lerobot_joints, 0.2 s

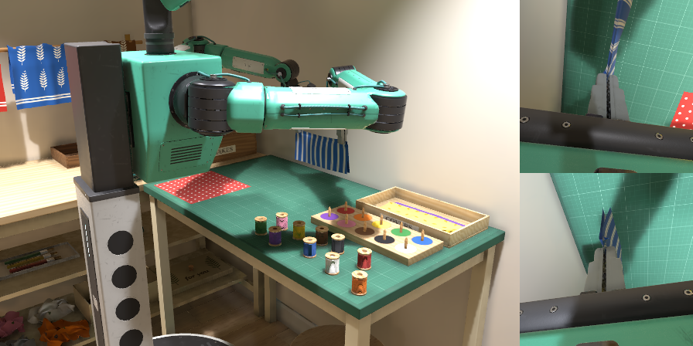R joints 86 25 -84 93 -98 84 -30, 634 -40 989, 14 14 -98, -98 -12 -16, 2. L joints 102 42 -105 104 -89 70 -22, 612 168 989, 17 -13 -98, -98 -11 -16, 2. Torso joints 632. Base. Camera -410 -1254 1395, 49 81 -31, 85 -52 -2
{"right_j1.pos": 86.0, "right_j2.pos": 25.2, "right_j3.pos": -83.9, "right_j4.pos": 93.1, "right_j5.pos": -98.2, "right_j6.pos": 84.0, "right_j7.pos": -29.9, "right_grip.pos": 2, "left_j1.pos": 102.0, "left_j2.pos": 41.9, "left_j3.pos": -105.2, "left_j4.pos": 104.4, "left_j5.pos": -88.6, "left_j6.pos": 69.7, "left_j7.pos": -21.9, "left_grip.pos": 2, "t1.pos": 631.9, "forward.pos": 0.0, "left.pos": 0.0, "turn_left.pos": 0.0}

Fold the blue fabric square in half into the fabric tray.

{"right_j1.pos": 85.9, "right_j2.pos": 30.2, "right_j3.pos": -83.4, "right_j4.pos": 94.6, "right_j5.pos": -98.5, "right_j6.pos": 83.2, "right_j7.pos": -33.2, "right_grip.pos": 0, "left_j1.pos": 102.0, "left_j2.pos": 36.5, "left_j3.pos": -105.1, "left_j4.pos": 102.3, "left_j5.pos": -89.8, "left_j6.pos": 68.8, "left_j7.pos": -18.3, "left_grip.pos": 1, "t1.pos": 630.8, "forward.pos": 0.0, "left.pos": 0.0, "turn_left.pos": 0.0}
